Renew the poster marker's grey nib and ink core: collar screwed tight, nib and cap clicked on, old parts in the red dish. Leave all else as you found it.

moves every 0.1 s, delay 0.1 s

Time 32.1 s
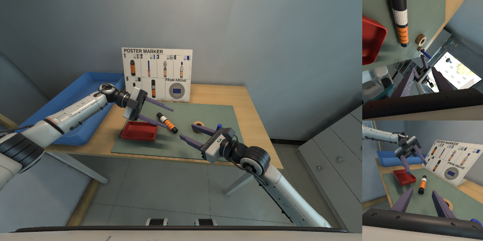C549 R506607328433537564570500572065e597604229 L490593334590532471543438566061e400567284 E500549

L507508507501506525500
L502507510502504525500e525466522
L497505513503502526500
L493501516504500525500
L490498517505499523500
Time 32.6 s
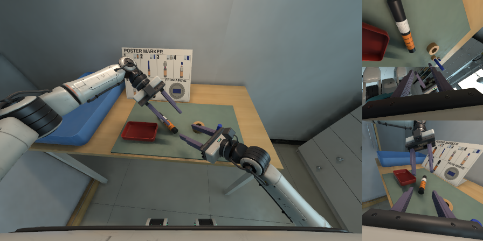C549 R506607328433537564570500572065e597604229 L493597338563569463572466560061e414550297 E500549

L488495518506498522500
L487492518506497520500
L487490517506497518500
L487489515506497515500
L488489514506497513500
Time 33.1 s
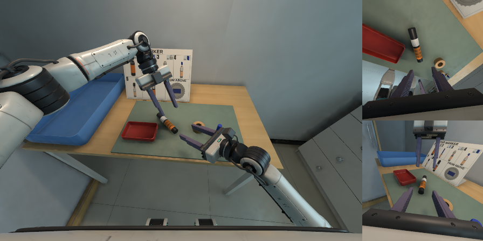C549 R506607328433537564569500572065e597604230 L486594348532591473579490561061e426536302 E500549

L490490512505497511500
L493492509504497509500
L495494506503498506500
L496496504502499503500
hold
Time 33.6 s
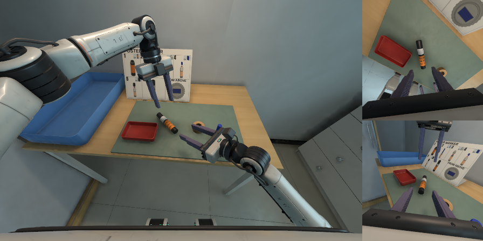C549 R506607328433537564569500572065e597604230 L481589353516597482576500565061e431529302 E500549

hold
hold
L499507501500500500497
L498515502500500501495
L495528505501500501500
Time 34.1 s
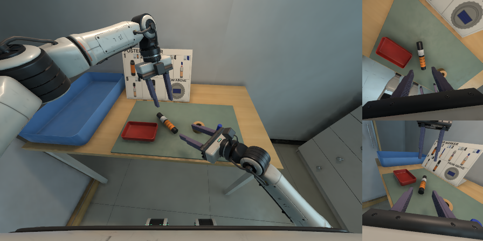C549 R506607328433537564569500572065e597604230 L481589354515597483576500565061e431529302 E500549

L494539507
L493545508501500501500
L494542507502500501496
L495531505502500501500
L496520504
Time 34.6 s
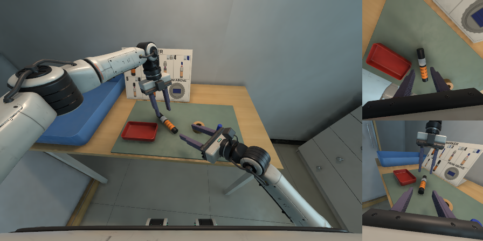C549 R506607328433537564569500572065e597604229 L478609357513598484576500565052e432538302 E500549

L499509502
L500503500
hold
hold
L500500501
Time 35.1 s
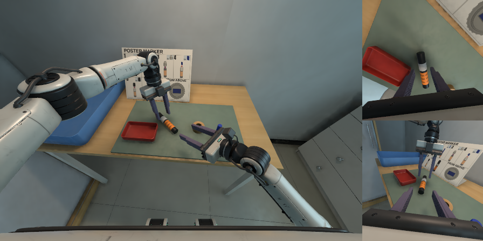C549 R506607328433537564569500572065e597604230 L477614358513598485576500565052e433541302 E500549

hold
hold
hold
L500502499
L501506499500500500497
L501510499
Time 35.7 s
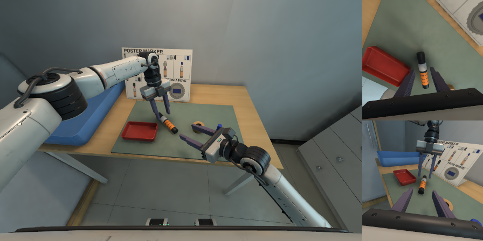C549 R506607328433537564569500572065e597604230 L477615358513598485576500565052e433541302 E500549

L502514499
L501517499
L501518500
L501514500
L500511500
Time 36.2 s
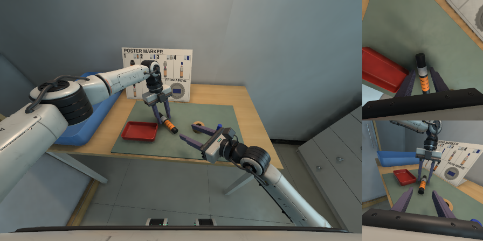C549 R506607328433537564569500572065e597604230 L477623358513598485576500565049e435545302 E500549

L500506500
L500503500
hold
L500500500500500501460
L500500500500500500460
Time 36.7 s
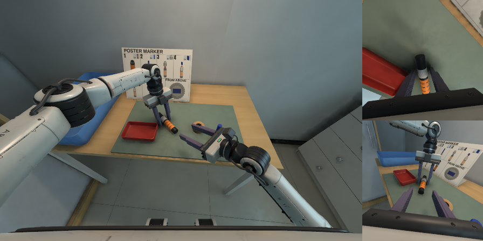C549 R506607328433537564569500572065e597604230 L477626358513598485576500565049e435547302 E500549

L500500500500500500460
hold
L500500500500500500470
hold
hold
hold
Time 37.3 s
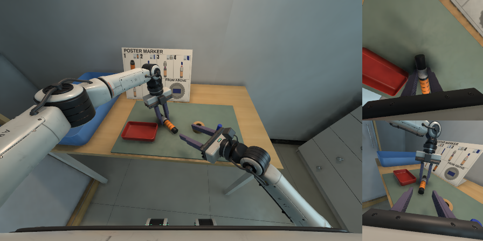C549 R506607328433537564569500572065e597604230 L477626358512598485576500565030e435547302 E500549

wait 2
L500495500
L500490500501501500500
L501481500502502500500
L502476499504503499500
L503475498508507498500e472481497
L504477496513511497500
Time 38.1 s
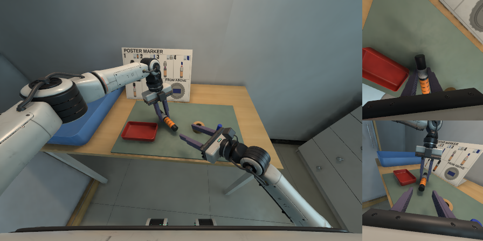C549 R506607328433537564569500572065e597604229 L478619358512599489578498563030e430543302 E500549

L506480495518515496500
L508482494520518494500
L510482493521519494500
L510481492521518495500
L510482491521518495500
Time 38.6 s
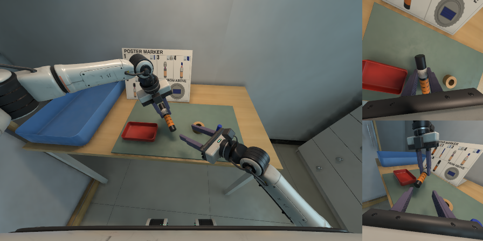C549 R506607328433537564569500572065e597604229 L481608355521596518591474534030e409536296 E500549

L511481492521519494500
L511482492522519494500
L511484492522518495500
L511489491522518495500
L511493490521519495500e478510482
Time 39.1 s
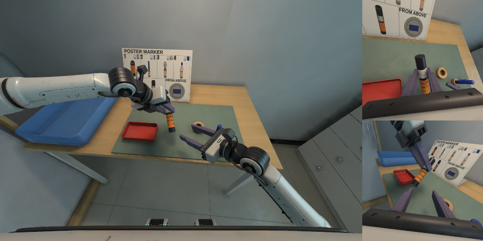C549 R506607328433537564569500572065e597604229 L487598351540580546591461488030e393536287 E500549

L510497490521519495500e481514482
L510499490522518494500e483521481
L511500489522518494500e483523480
L511501487522518495500e486527480
L511500487522518495500e490531480
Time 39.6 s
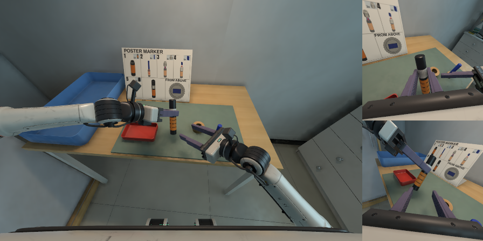C549 R506607328433537564569500572065e597604230 L493596345564553555576468443030e383545277 E500549

L510501487522518495500e492531480
L509502488521518495500e496525485
L508503488520516495500e500515493
L506505491516512496500e502508499
L504508493510508497500e503504502
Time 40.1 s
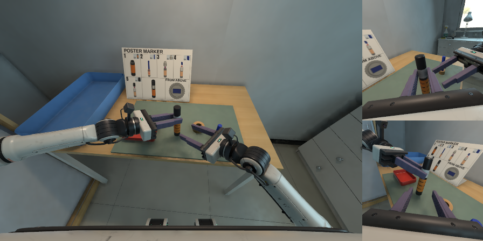C549 R506607328433537564569500572065e597604229 L498597339585526546549493413030e380558269 E500549

L502508496504504499500e503503502
L501506499e502502501
L501504500e501501501
L500502501500500500500e501499502
Le500498501
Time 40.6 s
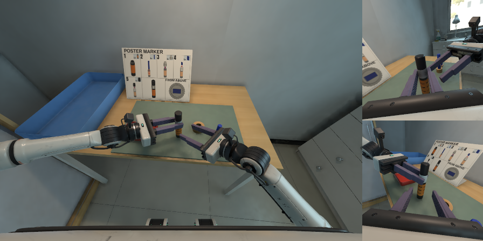C549 R506607328433537564569500572065e597604229 L499600337589520542543500410030e381560270 E500549

hold
hold
hold
L500502499
L500504499
L500505500e502500503
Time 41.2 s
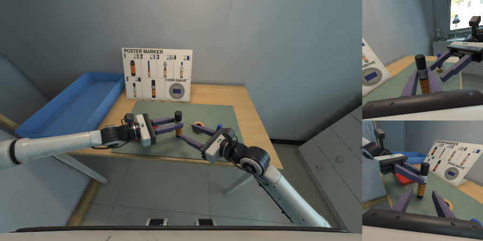C549 R506607328433537564569500572065e597604229 L499601337589520542543500409030e381560270 E500549

L500505500e501498503
hold
L500502500
hold
hold
L500502500500500500526
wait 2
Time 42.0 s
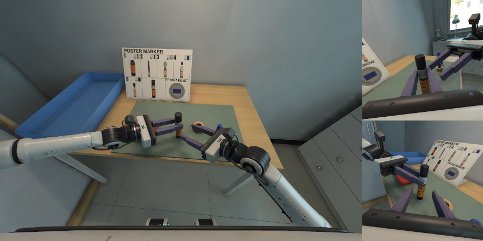C549 R506607328433537564569500572065e597604230 L499602337589519542542500409030e382560271 E500549

hold
hold
L500500500
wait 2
R498501502500500500497 L500498500499500502500
R495502504 L500496500498500504500
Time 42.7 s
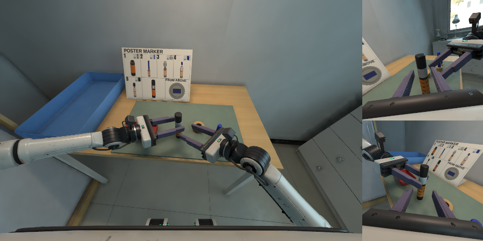C549 R506607328433537564569500572065e597604230 L499603337589519542542500409056e382560271 E500549

R492504506 L500494500497500507500
R489506509500500500494 L500491500495500510497
R486507512 L500488499494499513500
R484508513500500499496 L500487499493499514500
R484508512 L499487499493500514500
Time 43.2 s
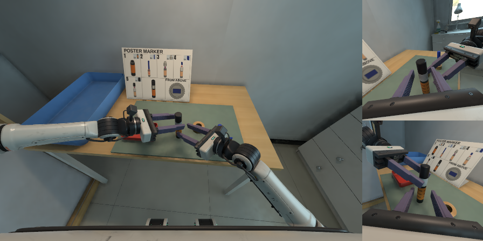C549 R501609332433537564569500572056e591607233 L499599337584535540543500410053e382547275 E500549

R486507512 L499488499493500514497
R488506510 L499491500495500512500
R491505508 L499493501496500509500
R495503505 L499496501498499505500
R498501502
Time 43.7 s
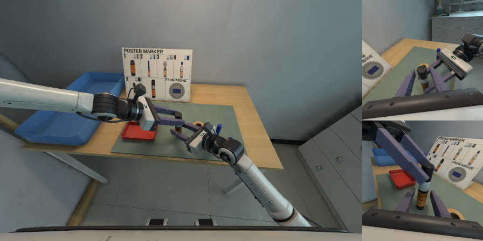C549 R494613338433538564569500572052e584609239 L499593336574557536544500410050e392516283 E500549

L500500500500500501500
hold
hold
R500500500500500500460 L500500500500500500460
R500500500500500500460 L500500500500500500460
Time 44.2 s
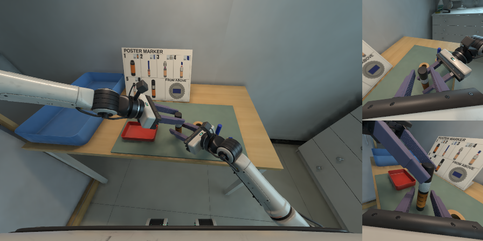C549 R493613339433538564569500572052e583609239 L499593336572559536544500410050e393514283 E500549

R500500500500500500460 L500500499500500500460
L500500499500500500460
R500500500500500500467 L500500500500500500490
L500500500500500500490
L500500500500500500490
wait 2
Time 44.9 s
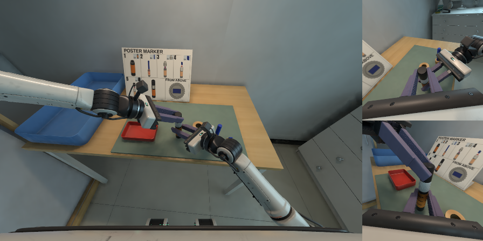C549 R493613339433538564569500572029e583609239 L499593336572559536544500410029e392515283 E500549

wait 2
R500501500 L500499500
L500496500
R500502500 L500490500
R501504500500500500500 L501483500
R501506499 L501476500
R500504500 L500475502e524453491
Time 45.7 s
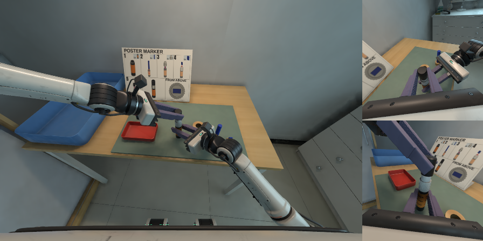C549 R493613339433537564569500572029e583609239 L499587336573559536544500410029e394509282 E500549

L500478508500501500500e526460493
L501485516e521478499
L502498527499502500500e518496509
L502508538500503500500e519510518
L503515544500503500500e521519524
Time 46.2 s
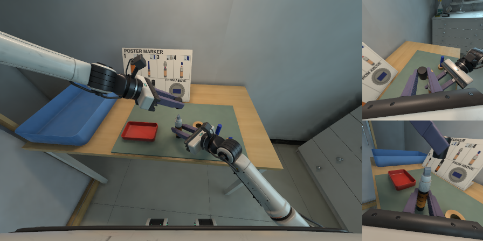C549 R493613339433537565569500572029e583609239 L500580345574559534542500409029e405494281 E500549

L503517547500502500500e521524525
L503519544500502500500e521528524
L503523539501502500500
L502531529
L501540518501500500500
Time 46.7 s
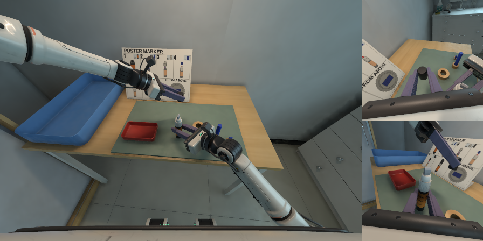C549 R493613339433537565569500572029e583609239 L501591368575559529536500407029e418507294 E500549

L501546508
L500549503
L499546501
L500540500
L500529500
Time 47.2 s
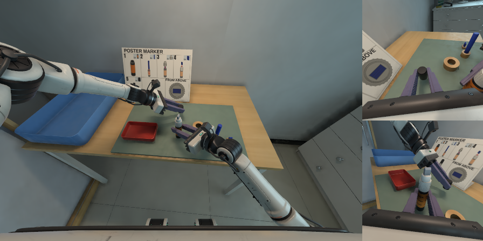C549 R493613339433537564569500572029e583609239 L501615371575559530536501407029e421527300 E500549

L500518500
L500509500
L500504500500500500523
L499502501
hold
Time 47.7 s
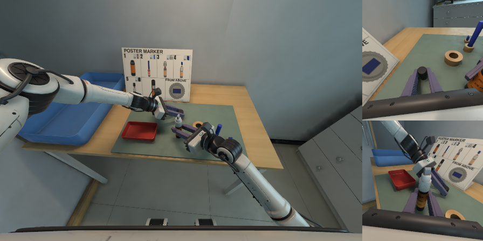C549 R493613339433537565569500572029e583609239 L501622371575559530536501407029e422534301 E500549

hold
hold
hold
hold
hold
L499494500
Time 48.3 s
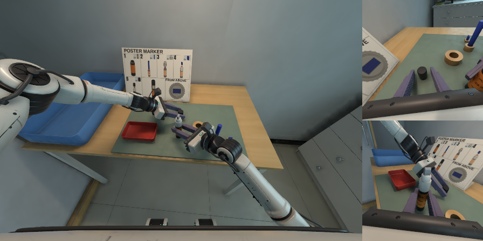C549 R493613339433537565569500572029e583609239 L501623371575559530536501407052e422535301 E500549

L498485499
L495473498500501500500e491479497
L494463496500503500497e489471494
L494458491500509499500
L494460486499515499500
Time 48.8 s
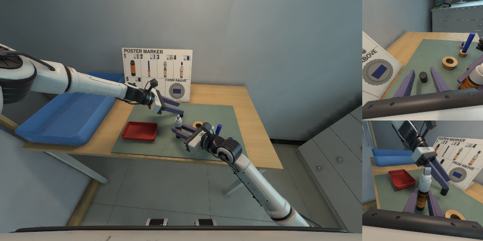C549 R493613339433537565569500572029e583609239 L499609369576559528533501406052e419526299 E500549

L494464482499522499500
L495467478499528499500
L494468475499530500494
L492471472499529500492
L493475468500525499500
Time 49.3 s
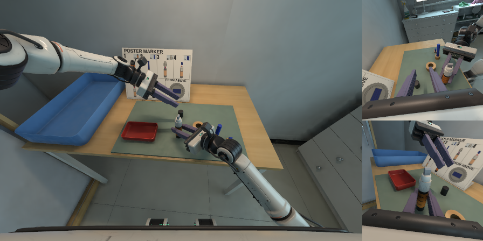C549 R493613339433537564569500572029e583609239 L496590358581558491489500401041e422518299 E500549

L494482464499519499500
L497491462499511499500
L501500463499505499495
L506508471
L509513482500501500497
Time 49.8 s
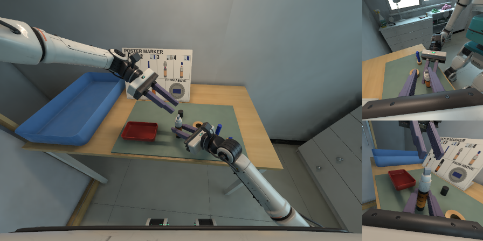C549 R493613339433537565569500572029e583609239 L494584339577557472466500406036e420512296 E500549

L509514490
L508512495
L505508498
L503504499500500500467
hold
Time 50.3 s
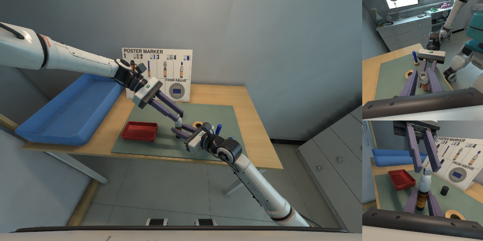C549 R493613339433537564569500572029e583609239 L498590335577557471465500406023e419512296 E500549

L500501500
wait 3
L500500500
L500498500
L500492500
L500485501
L496483501500497499500
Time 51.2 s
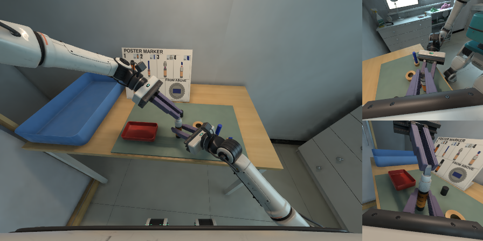C549 R493613339433537565569500572029e583609239 L498588335577557472465500406014e419511296 E500549

L491483503499492497500
L484488505499486493500
L477494507500482490500
L472497508500478488500
L469499509499476488500e444517469
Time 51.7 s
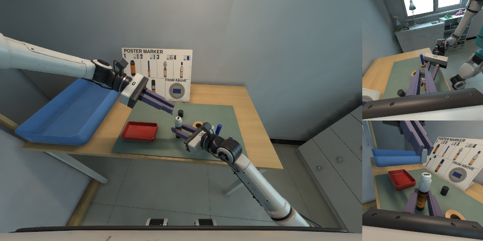C549 R493613339433537564569500572029e583609239 L490581337588547491488503401014e406507289 E500549

L467501509499475488500
L466503510500474490500
L465508510499474494500
L463514509497475498500
L461520509496474503500
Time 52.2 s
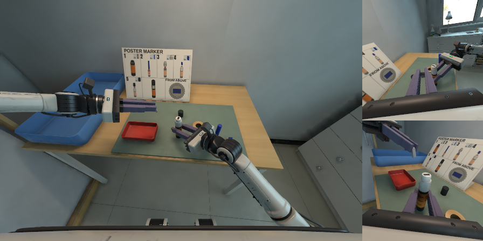C549 R493613339433537565569500572029e583609239 L472583342588532534536500407014e379518270 E500549

L460525509495474507500
L461528508494475509500
L463532506493476509500
L468535504492479509500
L473534503492483508500
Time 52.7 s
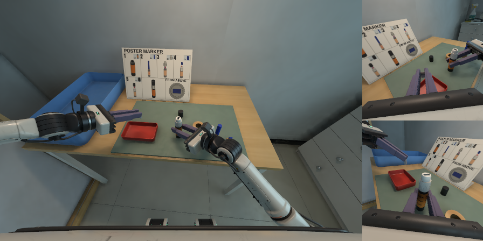C549 R493613339433537564569500572029e583609239 L451598346559547565575499434014e367532252 E500549

L482526503494488506500
L490517502496493504500
L497509501498497502500
hold
hold
